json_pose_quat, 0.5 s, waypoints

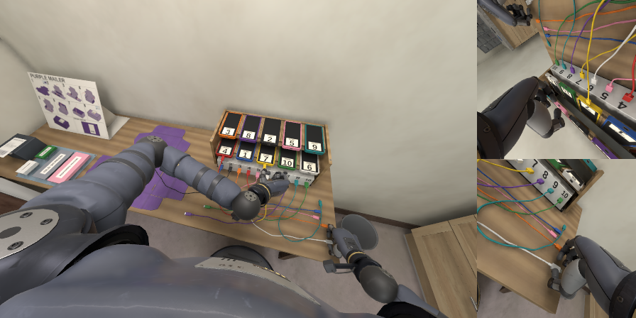R 292 -296 9, 7 1 -100, 99 9 7, 10, tips 18 30 106, 18 65 107, 6 44 74, -10 40 66, -21 39 60. L 440 -33 179, 96 13 -27, -1 91 42, 6, tips 18 -32 106, 18 -62 108, 6 -44 74, -10 -40 66, -21 -39 60. Base. Head 14 55. Camera 121 17 690, 56 14 -82, 24 -97 0
{"right": {"position": [0.292, -0.296, 0.009], "rotation": [0.022, 0.675, 0.737, 0.024], "gripper": 0.010, "thumb": [0.018, 0.030, 0.106], "index": [0.018, 0.065, 0.107], "middle": [0.006, 0.044, 0.074], "ring": [-0.010, 0.040, 0.066], "little": [-0.021, 0.039, 0.060]}, "left": {"position": [0.440, -0.033, 0.179], "rotation": [0.580, 0.126, 0.786, 0.176], "gripper": 0.006, "thumb": [0.018, -0.032, 0.106], "index": [0.018, -0.062, 0.108], "middle": [0.006, -0.044, 0.074], "ring": [-0.010, -0.040, 0.066], "little": [-0.021, -0.039, 0.060]}, "base": [0.000, 0.000, 0.000], "head": [0.241, 0.960]}

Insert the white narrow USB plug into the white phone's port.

{"right": {"position": [0.293, -0.296, -0.007], "rotation": [0.022, 0.679, 0.734, 0.024], "thumb": [0.018, 0.029, 0.106], "index": [0.017, 0.065, 0.107], "ring": [-0.010, 0.041, 0.066]}, "left": {"rotation": [0.580, 0.125, 0.785, 0.176], "thumb": [0.017, -0.032, 0.106]}, "head": [0.243, 0.959]}
